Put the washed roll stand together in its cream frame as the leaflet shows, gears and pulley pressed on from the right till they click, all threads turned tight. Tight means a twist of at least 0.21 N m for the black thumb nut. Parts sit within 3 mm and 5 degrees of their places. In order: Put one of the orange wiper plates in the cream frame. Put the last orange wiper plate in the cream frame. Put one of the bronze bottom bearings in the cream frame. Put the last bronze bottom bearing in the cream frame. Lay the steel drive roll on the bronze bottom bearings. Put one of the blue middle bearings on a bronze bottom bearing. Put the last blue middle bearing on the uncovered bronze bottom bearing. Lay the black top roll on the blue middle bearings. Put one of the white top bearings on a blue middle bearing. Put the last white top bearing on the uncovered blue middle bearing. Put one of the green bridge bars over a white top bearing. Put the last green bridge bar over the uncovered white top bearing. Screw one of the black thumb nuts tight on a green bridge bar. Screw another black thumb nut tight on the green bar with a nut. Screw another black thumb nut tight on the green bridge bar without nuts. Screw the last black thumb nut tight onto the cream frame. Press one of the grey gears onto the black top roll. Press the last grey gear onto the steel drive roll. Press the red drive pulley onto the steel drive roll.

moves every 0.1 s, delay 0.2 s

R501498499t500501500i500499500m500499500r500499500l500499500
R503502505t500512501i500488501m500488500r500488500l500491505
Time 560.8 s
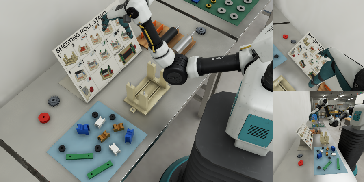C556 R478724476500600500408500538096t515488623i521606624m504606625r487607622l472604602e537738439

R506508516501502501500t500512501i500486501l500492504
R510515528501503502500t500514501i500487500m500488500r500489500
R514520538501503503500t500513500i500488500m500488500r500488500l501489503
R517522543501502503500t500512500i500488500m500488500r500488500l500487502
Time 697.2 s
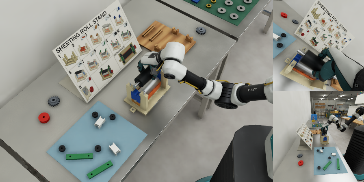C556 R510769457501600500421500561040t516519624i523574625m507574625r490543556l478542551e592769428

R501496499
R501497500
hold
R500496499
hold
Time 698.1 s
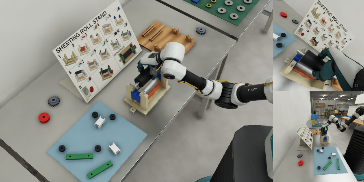C556 R510770458500600500421500561040t516519624i523574625m507574625r490543556l478542551e592769428

Rt502542484
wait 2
R502499499
R502503499501499499500
R502508499502498498500
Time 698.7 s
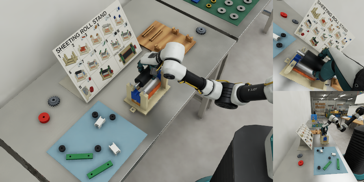C556 R510770458500600500421500561040t515519624i523574625m507574625r490543556l478542551e592769428

R501511499503498498500
R501511499503499498500
R501507499
R500502498501500499500
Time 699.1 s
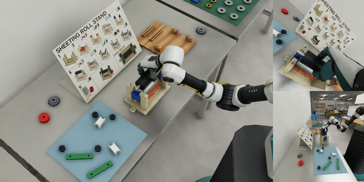C556 R510776458503600503420501560040t515519624i523574625m507574625r490543556l478542551e594771426

R500499497
R500497497500500501500
R500498498499500502500
R501499499498500502500
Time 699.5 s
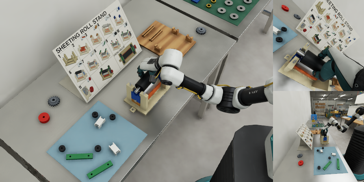C556 R510778458504600504420501560040t515519624i523574625m507574625r490543556l478542551e594771424

R502500500498500502500i499476493m498478491
hold
hold
hold
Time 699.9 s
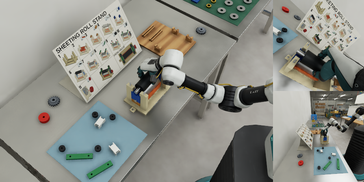C556 R510780458502600502420500560040t515519624i525574625m507574625r490543556l478542551e596772426

R501499498
R501502498
R501505499
R501507499t502532490i497482496m499483494
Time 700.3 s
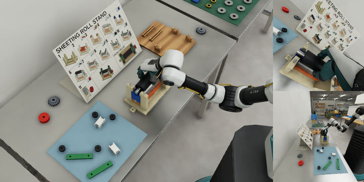C556 R510781458502600501420500560040t515519624i525574625m506574625r490543556l478542551e597772425

R501504499t500511498i499494499m500494498
Rt499499500i500501500m500501500
R501498499t499497500i501503500m500503500
Rt499496500i501504500m500505500
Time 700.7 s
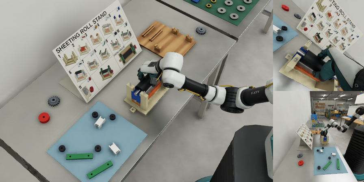C556 R510784458501600502420500560043t516518624i524575626m506576625r490543556l478542551e598773425

Rt500488500i500512500m500512500r500498503l501498503
Rt500491500i499509500m500509500r500499503l500499503
Rt500495500i499504500m500503500r500498506l500499504
R501497499t500501500i499499500
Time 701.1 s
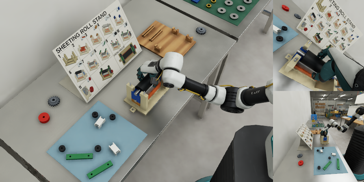C556 R510784458501600502420500560063t515508625i524586626m506586626r490542559l478541553e598772425

R501488499i500498500r500500502
R501477498r500500502l500500502
R501467498r500500502
R501462499
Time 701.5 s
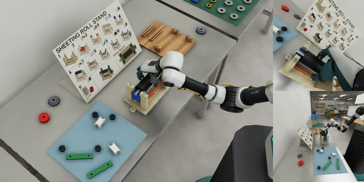C556 R510780458501600502420500560061t515509624i524585626m506585626r490541563l478540556e596771426

R500465499r500500502l501500501
R500473499
R501484498l501500501
Rl500499501
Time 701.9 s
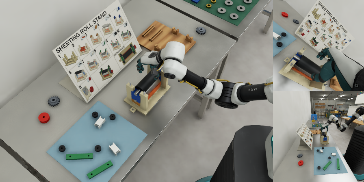C556 R510767458501600502420500560061t515509624i524584626m506585626r490541565l478540558e591768429

R501497499
Rl500499501
hold
Rl501500501
hold
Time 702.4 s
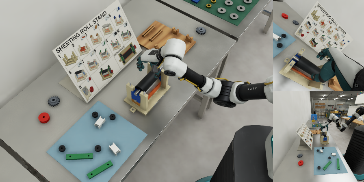C556 R510766458501600502420500560061t515509624i524584626m506585626r490541566l479539560e590767429

hold
R491498491500499500500t500512500i500489500m500488500r500499500
R480498483
R468499474500498500500t500503500i500499500m500498500
R462500470500498501500t501517496i499492498m500492497r500500498l500500498
R458503468t500504499i499495499m500496499r500501500l500500499
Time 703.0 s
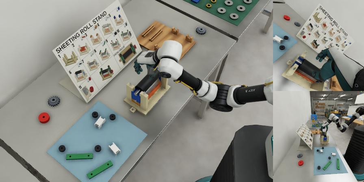C556 R503766453502600501419501559042t515518625i524576626m506575626r490540566l479539560e582767420

R459506468500499501500t501516496i499488498m500489497r500501498l500500498
R459509468500498500500t500494502i500502501m500502502r500500501l500500501
R459512468500498500500
R460514468500498501500i501505501m500505502
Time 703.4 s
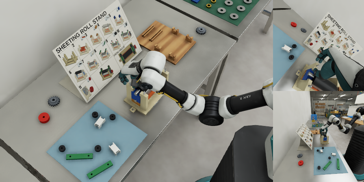C556 R486769440501600500418501557023t516530622i523568624m506568624r490541564l478539558e569763404

R461516469500498501500
R462519470500498501500
R462521471500498501500
R464522472
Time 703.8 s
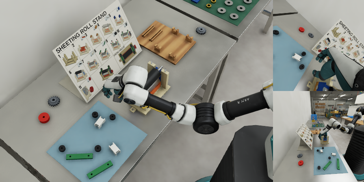C556 R470776427501600500416501554037t515521625i524573625m506573626r490540566l478539560e561757393

R468522475500499502500
R479522483
R490521490
R497514497500500501500
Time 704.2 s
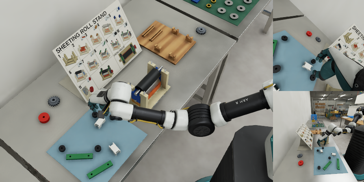C556 R457785417500600500415500552037t515521625i524573625m506573626r490540566l478539560e556750388

R500505499
hold
hold
hold
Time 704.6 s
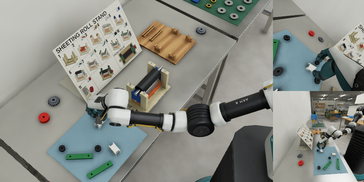C556 R456789417500600500415500552037t515521625i524573625m506573626r490540566l478539560e555750388

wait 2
R500508500500499500500
R500519501
R500526501
R501525500
R501520499
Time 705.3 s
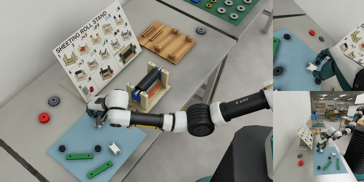C556 R456794417500600500414500552037t515521625i524573625m506573626r490540566l478539560e556750389

R501515498500500500500
R501507498
hold
hold
